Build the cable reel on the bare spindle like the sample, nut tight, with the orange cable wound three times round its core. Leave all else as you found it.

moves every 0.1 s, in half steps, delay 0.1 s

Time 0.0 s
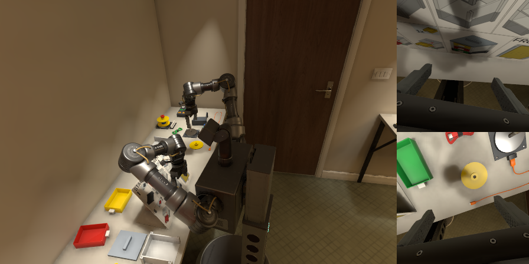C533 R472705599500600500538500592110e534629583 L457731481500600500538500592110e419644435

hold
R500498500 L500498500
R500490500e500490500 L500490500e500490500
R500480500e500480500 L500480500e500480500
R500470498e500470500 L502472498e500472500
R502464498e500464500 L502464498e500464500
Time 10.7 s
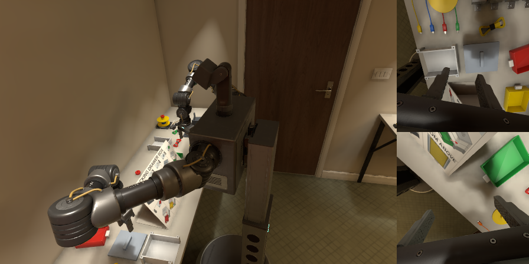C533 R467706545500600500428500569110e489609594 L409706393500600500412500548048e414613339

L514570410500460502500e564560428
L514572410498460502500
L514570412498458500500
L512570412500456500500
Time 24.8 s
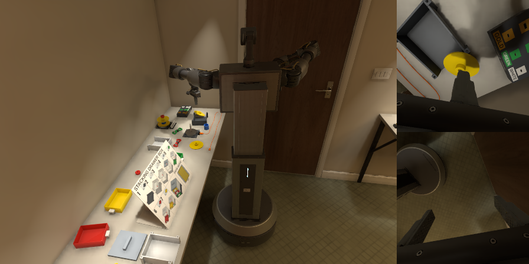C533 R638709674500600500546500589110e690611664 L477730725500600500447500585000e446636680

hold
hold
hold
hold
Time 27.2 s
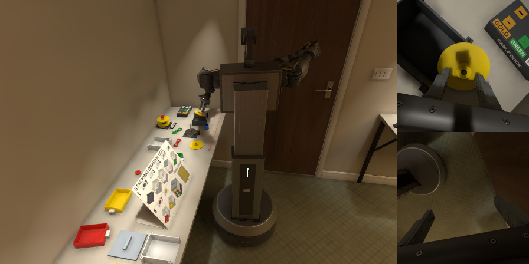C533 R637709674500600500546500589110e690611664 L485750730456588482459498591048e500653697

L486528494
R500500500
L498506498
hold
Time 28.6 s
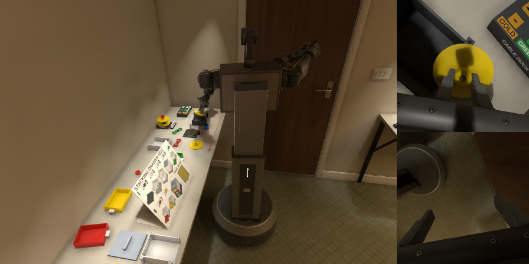C533 R637709674500600500546500589110e690611664 L482754729456588481459499591029e500657695

L508456500502500498500
L504454492506500488500
L498446486512500472500
L492440478518498456500
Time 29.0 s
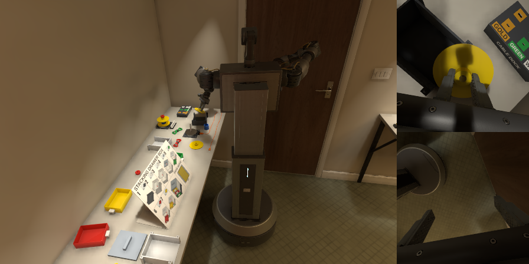C533 R638709674500600500546500589110e690611664 L484747729459589483459499591029e492648697

L490432472520498448500
L490434472520500452500
L496446478516500462500
L500466488510500476500
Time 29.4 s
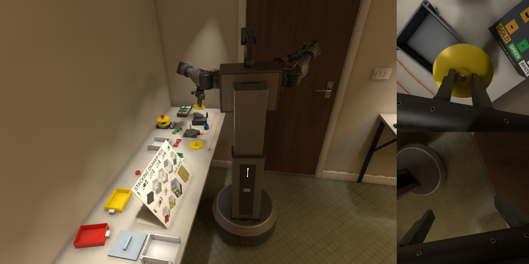C533 R637709674500600500546500589110e690611664 L482734724489599495459499591029e457633687

L502484496504500488500
hold
hold
L498500498
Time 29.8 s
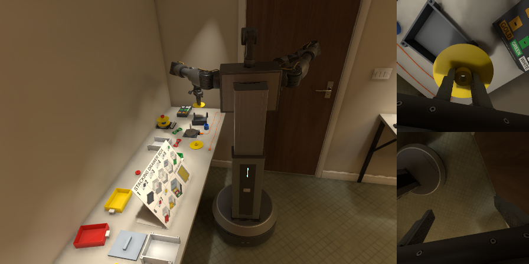C533 R637709674500600500546500589110e690611664 L482729722500600500459500591029e448631681

R496500498
R480500502
R460502506 L500500500
R448502508
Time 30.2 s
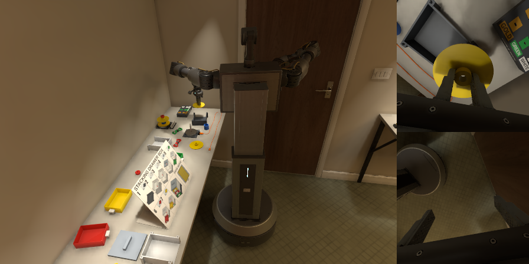C533 R636709674500600500546500589110e689611665 L482729722500600500459500591029e448631681

R450502506
R468500502
R488500500
L504498500
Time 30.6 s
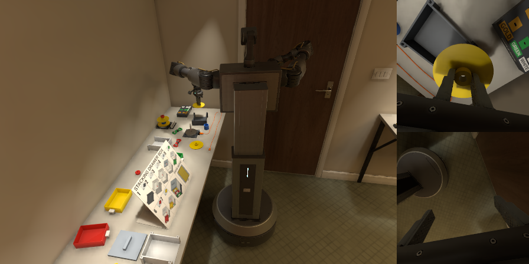C533 R627709676500600500546500589110e680611671 L482730722500600500459500591029e448631681

R504500498 L504498500
hold
B500500502
B500500508
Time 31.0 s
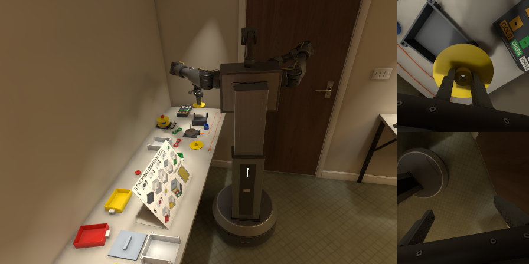C533 R627709676500600500546500589110e680611671 L482729722500600500459500591029e448631681

B500500517
B500500527
R498498500 L498500498 B500500535
R496498500 L496500498 B500500544
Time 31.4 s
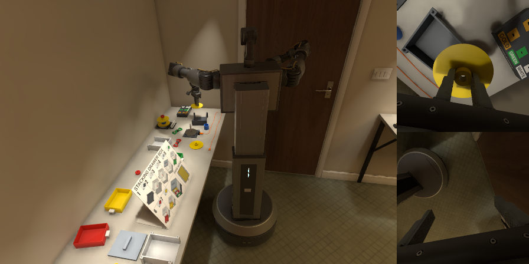C533 R623709678500600500542500591110e676611676 L476729718500600500454500589029e443631676

R496500500 B500500551
R498500500 B500500558
B500500564
B500500569
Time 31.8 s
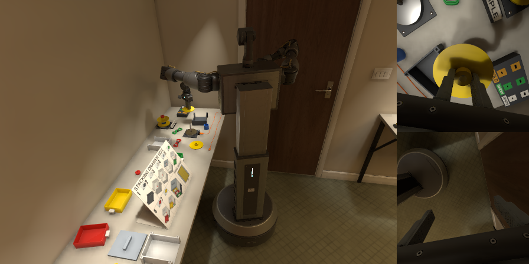C533 R607709686500600500528500596110e660611691 L456729703500600500442500581029e430631656

L498500498 B500500573
R498500498 B500500577
B500500581
L500498498 B500500581
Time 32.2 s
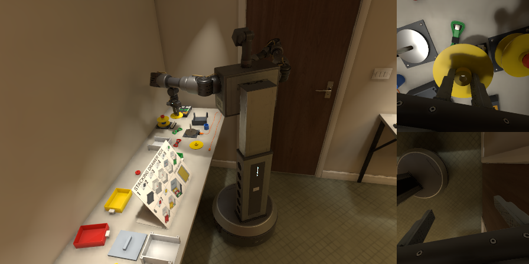C533 R583709692500600500506500600110e633611709 L431729675500600500425500566029e417631624

R500498500 B500500582
B500500581
B500500580
B500500576
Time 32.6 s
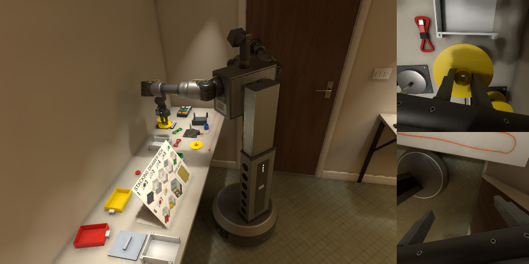C533 R554709692500600500482500598110e600611721 L412729639500600500411500546029e410631586

B500500573
B500500567
B500500563
B500500556
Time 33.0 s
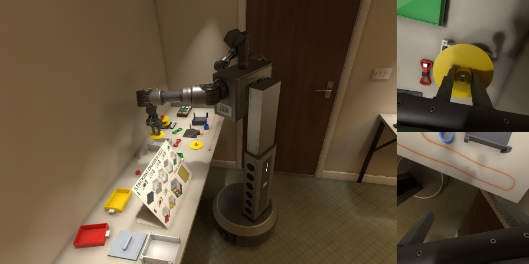C533 R530709687500600500461500592110e568611725 L403729604500600500403500526029e413631551

R502500500 B500500548
L502500502 B500500540
R504500502 B500500532
B500500523
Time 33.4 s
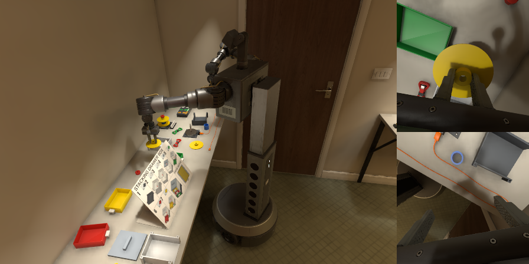C533 R514709680500600500447500585110e546611724 L401729579500600500401500511029e419631529

L500498504 B500500514
R502500502
hold
hold
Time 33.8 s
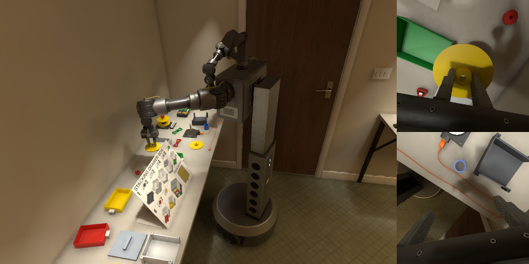C533 R510709678500600500443500582110e539611723 L401729571500600500400500506029e422631522

hold
hold
L502500502500502500500
L518500512500510500500
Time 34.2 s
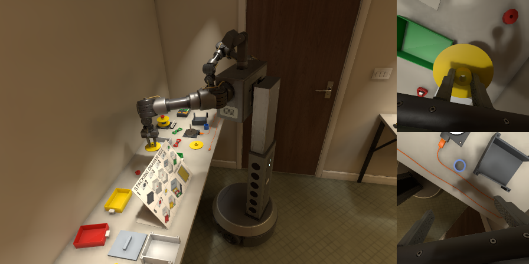C533 R510709678500600500443500582110e539611723 L402729572500600500400500506029e422631522

L536500526500518500500
L560502542500530500500
L576502554500540500500
L588504562500548500500
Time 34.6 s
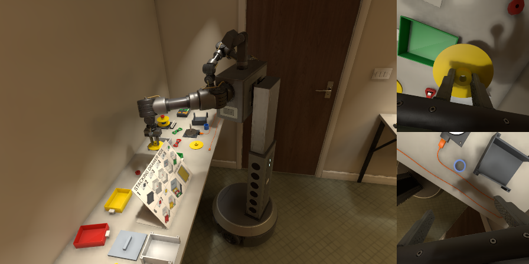C533 R510709678500600500443500582110e539611723 L408730576500600500402500518029e421631525

L590504566500548498500
L592504566500548498500
L590502566500548500500
L592502566500550500500e504500582
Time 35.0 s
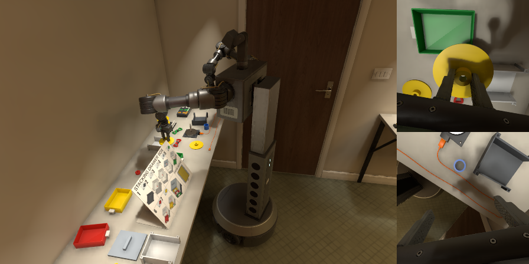C533 R510709678500600500443500582110e539611723 L426731589500600500413500550029e421633536

L592504564500550498500e508502586
L590504564500548498500e514504592
L590504564500548500500
L590502564502548500500
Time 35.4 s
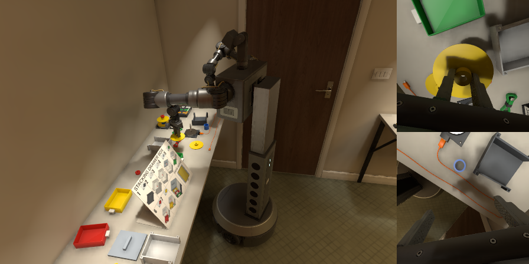C533 R510709678500600500443500582110e539611723 L445732602500600500436501577029e422633554

L590504564502548500500
L588502562500546500500
L582502558500544500500
L564502546500534498500
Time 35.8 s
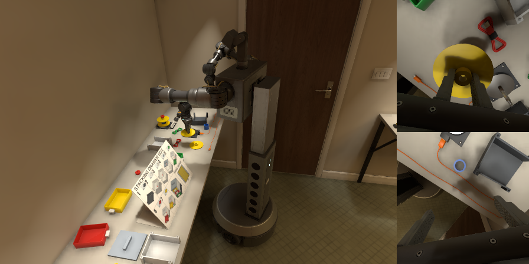C533 R510709678500600500443500582110e539611723 L463732615500600500465500594029e429635574

L544502532500524498500
L522500516500512500500
hold
hold
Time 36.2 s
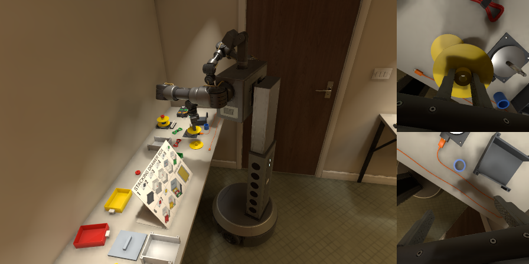C533 R510709678500600500443500582110e539611723 L474733623500600500483500599029e435636585

L500500498
hold
L498500510
L492500526
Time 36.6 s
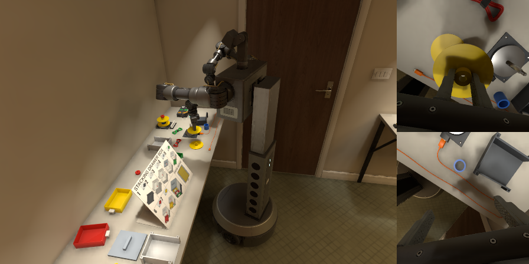C533 R510709678500600500443500582110e539611723 L474733623500600500483500599029e435636585

L484502550
L476502570
L472504588
L468504596
